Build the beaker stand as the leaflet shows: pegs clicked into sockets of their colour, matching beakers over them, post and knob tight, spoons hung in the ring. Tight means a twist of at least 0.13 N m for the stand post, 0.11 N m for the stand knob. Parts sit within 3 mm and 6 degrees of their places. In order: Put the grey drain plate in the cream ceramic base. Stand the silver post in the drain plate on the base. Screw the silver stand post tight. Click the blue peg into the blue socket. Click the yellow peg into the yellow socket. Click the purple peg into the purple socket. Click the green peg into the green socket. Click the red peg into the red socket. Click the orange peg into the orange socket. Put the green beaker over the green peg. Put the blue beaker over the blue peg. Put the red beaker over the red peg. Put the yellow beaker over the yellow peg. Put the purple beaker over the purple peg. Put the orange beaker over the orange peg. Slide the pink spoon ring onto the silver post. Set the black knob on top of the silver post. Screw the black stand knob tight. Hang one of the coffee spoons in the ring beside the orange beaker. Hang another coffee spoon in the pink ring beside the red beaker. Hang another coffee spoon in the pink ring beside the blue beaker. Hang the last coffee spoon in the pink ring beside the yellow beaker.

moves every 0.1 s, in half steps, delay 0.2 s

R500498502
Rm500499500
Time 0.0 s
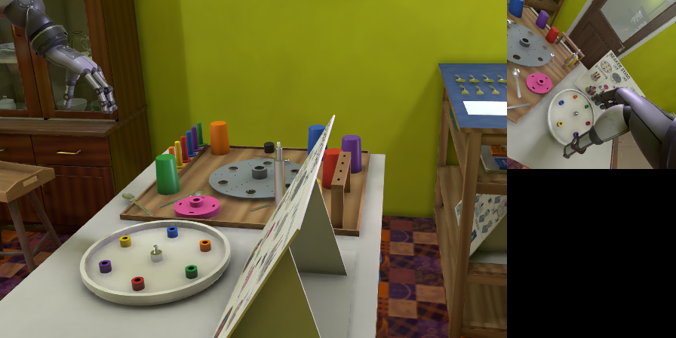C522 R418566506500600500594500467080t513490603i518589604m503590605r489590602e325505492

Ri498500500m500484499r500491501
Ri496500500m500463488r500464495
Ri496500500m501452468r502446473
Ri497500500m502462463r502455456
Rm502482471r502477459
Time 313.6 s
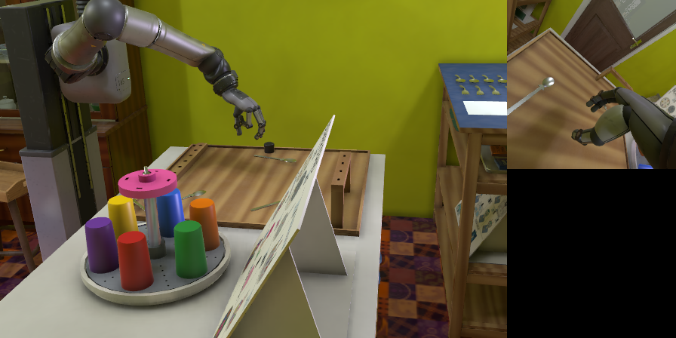C522 R490609589500600499583499444045t513510605i520568605m505568605r491534555e420532556

R539534619502472500500
R533530603502476500500
R524522578502482500500
R515514551
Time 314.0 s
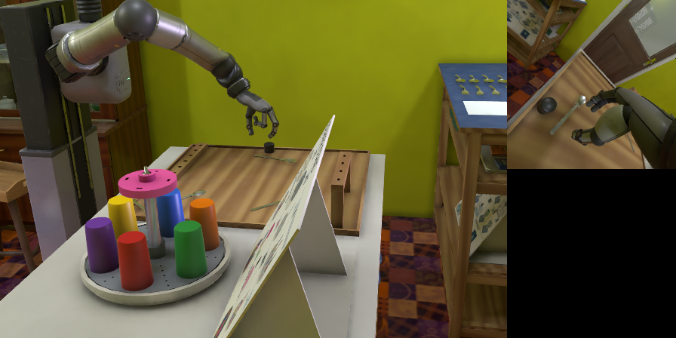C522 R498615609500600499591500459045t513510605i520568605m505568605r491534555e433535568

hold
R503502510500498500500
Re502506498
hold
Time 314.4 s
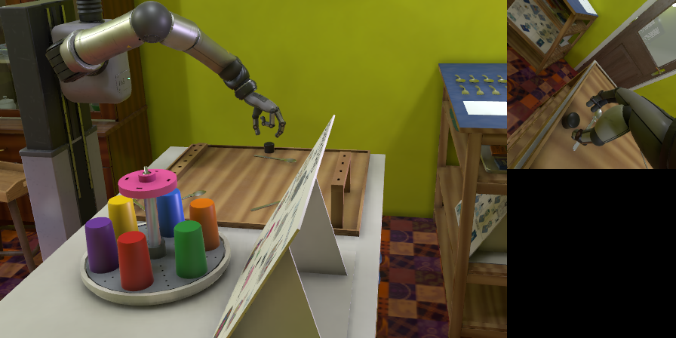C522 R501619619500600500594500466045t513510605i520568605m505568605r491534555e438537575

hold
hold
R498506502
R498518502
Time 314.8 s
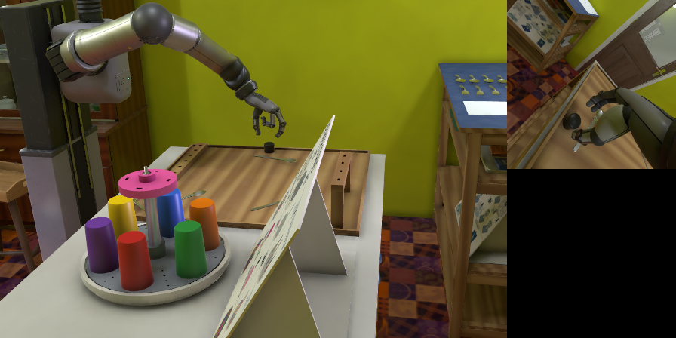C522 R502619619500600500594500467045t513510605i520568605m505568605r491534555e439538575

R498534502
R500546502500500498500
R498546500
R498536500
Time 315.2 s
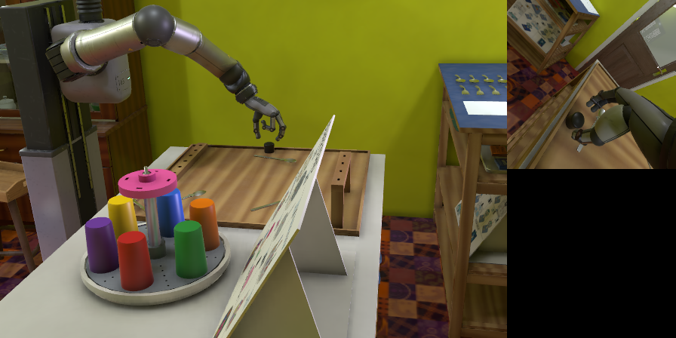C522 R502622620500600500594500467045t513510605i520568605m505568605r491534555e439539575

R498520502
hold
hold
hold
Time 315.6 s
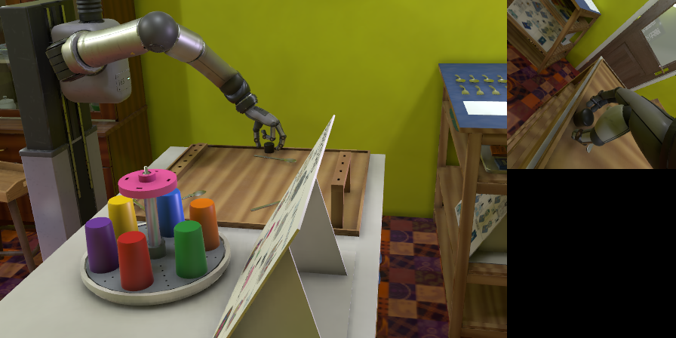C522 R502628619500600500594500467045t513510605i520568605m505568605r491534555e441543576

hold
hold
R498500500
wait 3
Rt500504500i500496500m500496500
Rt500505500i500495500m500495500
Ri500495500m500495500
Rt500505500i500495500m500495500
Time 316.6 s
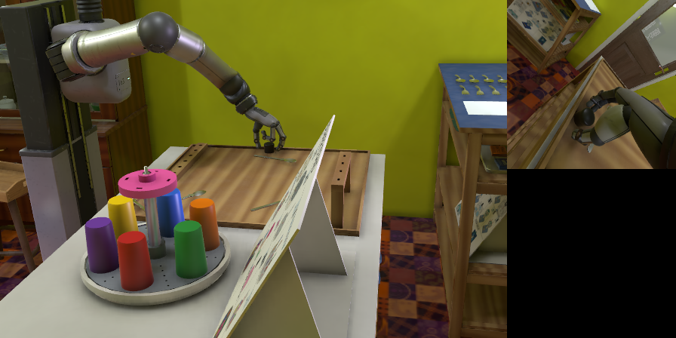C522 R501629619500600500594500467044t513511605i520568605m505568605r491534555e441543576

Rt500505500i500495500m500495500
Ri500495500m500495500
Rt500505500i500495500m500495500
Rt500505500i500495500m500495500
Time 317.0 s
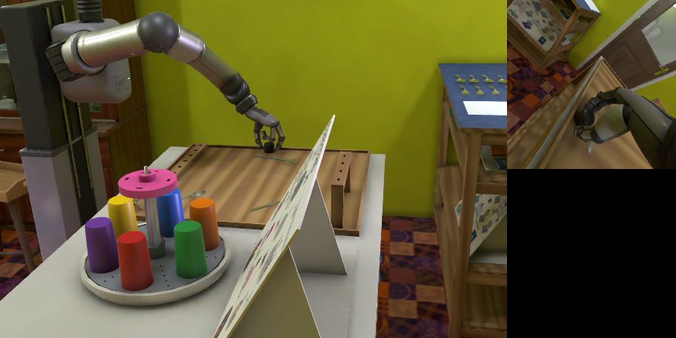C522 R501629619500600500594500467032t513517605i520561605m505561605r491534555e441543576

Rt500506500i500495500m500495500
Rt500501499i499500500m500497500
Rt500508498i499498499m500498499
Rt501514496i499495499m500495498r500500498
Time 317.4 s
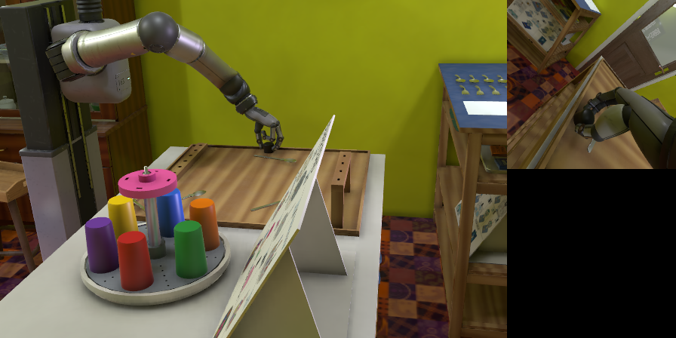C522 R501629619500600500594500467023t513520605i520556605m505556606r491534555e441543576

R498496500t501519495i499492498m500493497
R498484498500498500500i499491498m500492497r500500498
R495468494500494500500i499490497m500491496r500500498
R490440481500486500500r500500498e470466465
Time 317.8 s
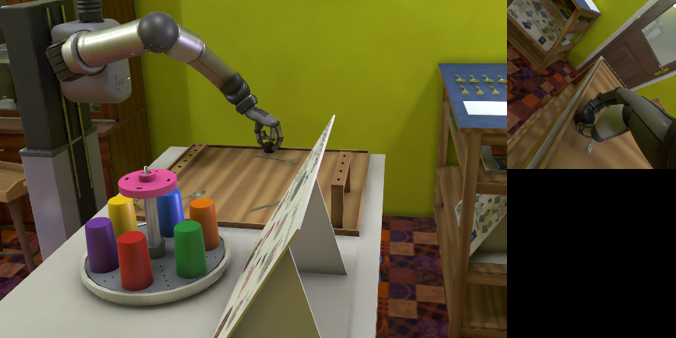C522 R501628619500600500594500467021t513523604i520557605m505556605r491534554e441543576

R482416466500476500500r500500498e450454443
R477398450500466500500r500500498e427446423
R473390440500458500500
R471390439500456500500t501517495r500500498
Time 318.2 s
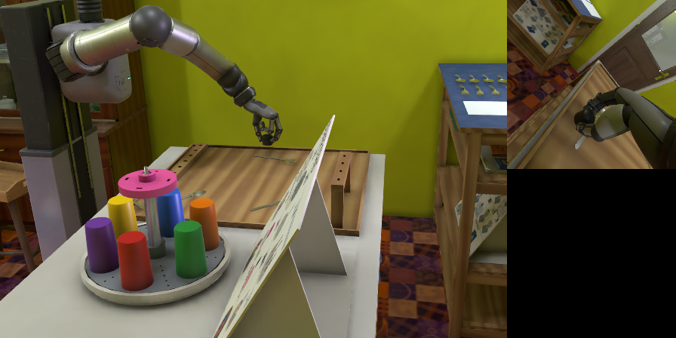C522 R500620616500600500596500473020t513523604i520556605m506556605r491534552e437538571

R473396440500458500500
R477416454500466500500r500501498
R484440467500474500500
R490464483
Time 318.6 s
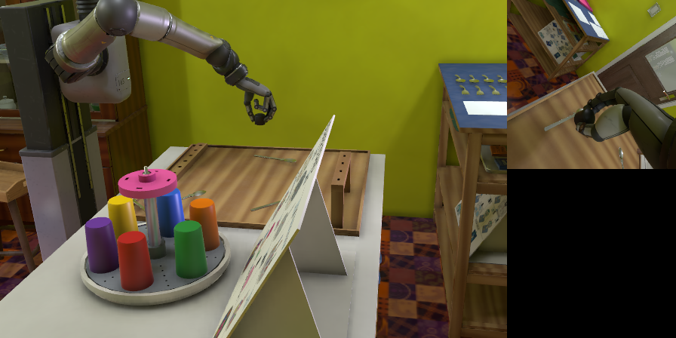C522 R496603606501600500600499497020t513523604i520556605m506555605r491534550e422529559

Rr500501498
hold
R500498502
hold
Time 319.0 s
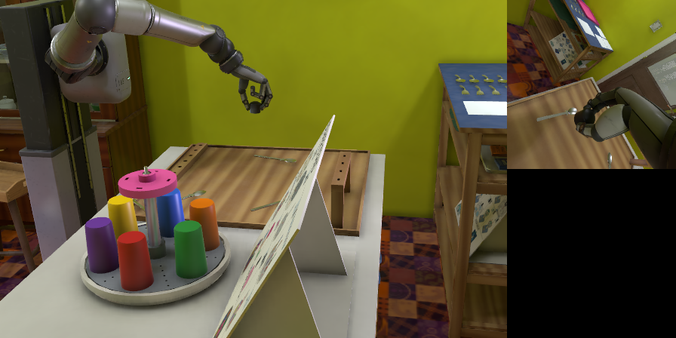C522 R494595602501600500600499508020t513523604i520556605m506555605r491535548e414528554

hold
B500498500
B499491500
B498481500
R498498496500498500500 B497471500
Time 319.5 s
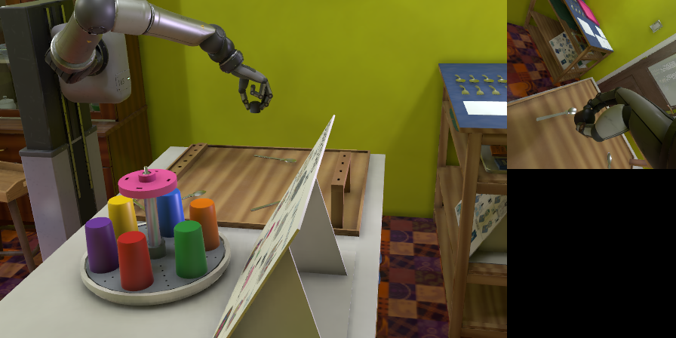C522 R494595602501600500600499508020t513523604i520556605m506555605r491536547e414528554

B496462500
B495454501
B495447501
B494441500
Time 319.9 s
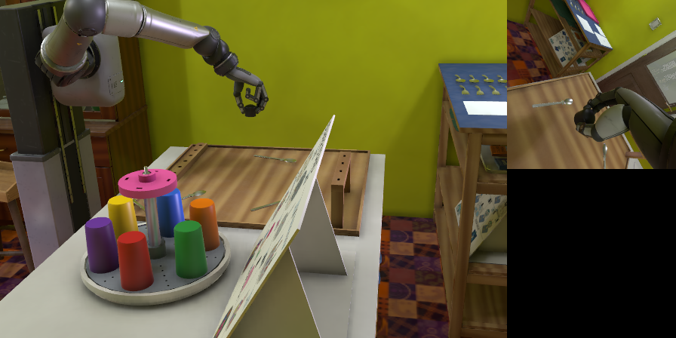C522 R490595591500600500600500509020t513523604i520556605m506555605r491536547e411528543

R498500500 B494437500
B493434500
B493433501
B493433501
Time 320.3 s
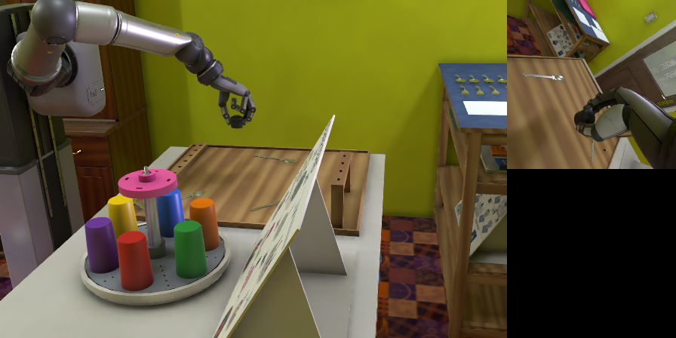C522 R482595567500600500600500509020t513523604i520556605m506555605r491536547e402528519

B494434500
B494437500
B494442500
R500498504 B494448501
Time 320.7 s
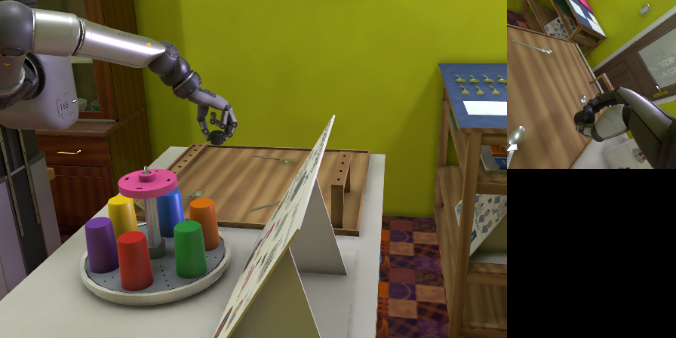C522 R472595539500600500600500510020t513523604i520556605m506555605r491536547e393528491

B495455501
B496462500
B497471500
B499481500
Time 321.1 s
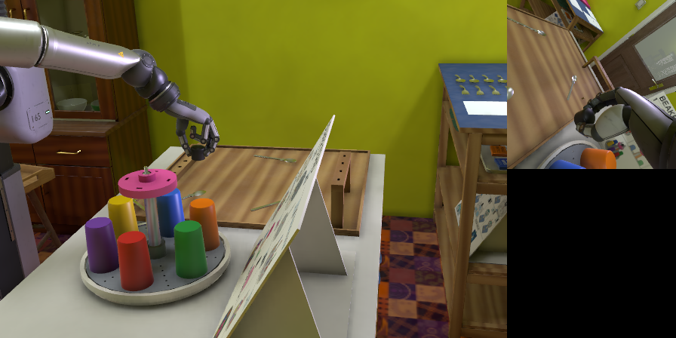C522 R464595517500600500600500510020t513523604i520556605m506555605r491536547e386528469

B500491500
hold
hold
hold
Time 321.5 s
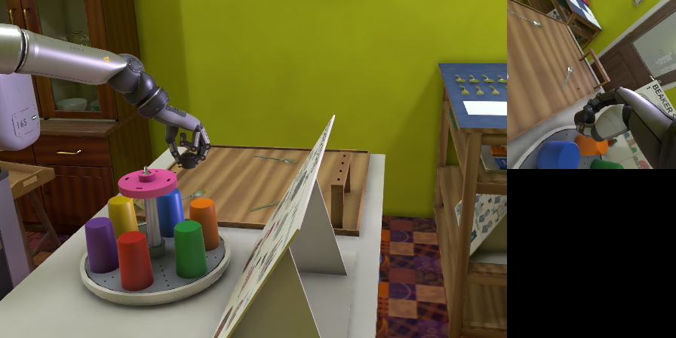C522 R462595508500600500600500510020t513523604i520556605m506555605r491536547e383528460

hold
hold
hold
hold
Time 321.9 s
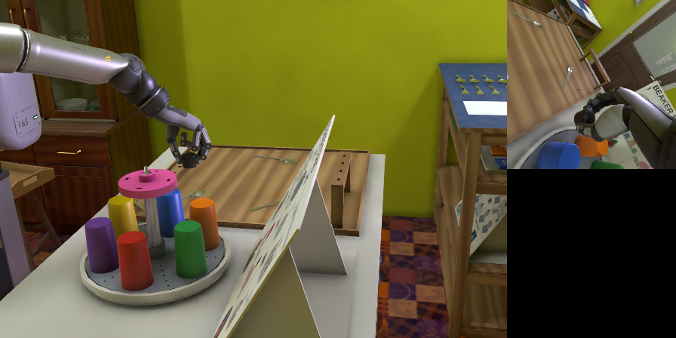C522 R462595508500600500600500510020t513523604i520556605m506555605r491536547e383528460

R498492498500496500500
R493484489500488500500
R489470477500478500500
R484458465500468500500
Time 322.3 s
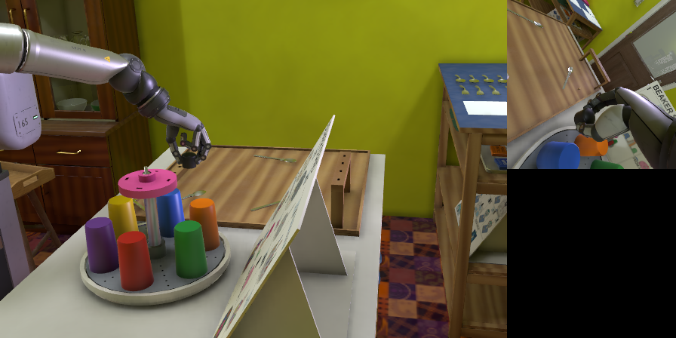C522 R462595508500600500599500510020t513523604i520556605m506555605r491536547e383528460

R479446458500462500500
R477442452500456500500
R477440450500454500500
R476440448500452500500
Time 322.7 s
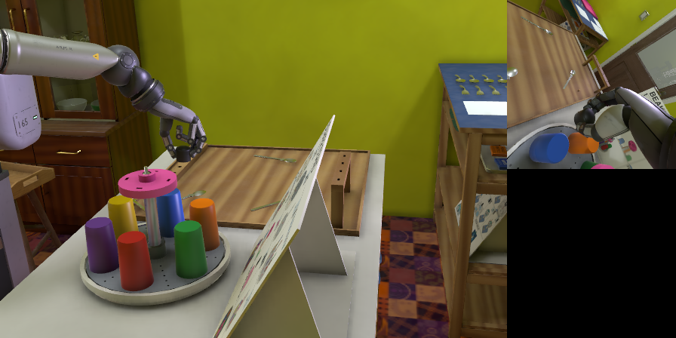C522 R460589503500600500597500526020t513523604i520556605m506555605r491536547e376530455

R474450446500452500500t502517495
R473460440500452500500
R471476435500452500500
R470490431498452500500
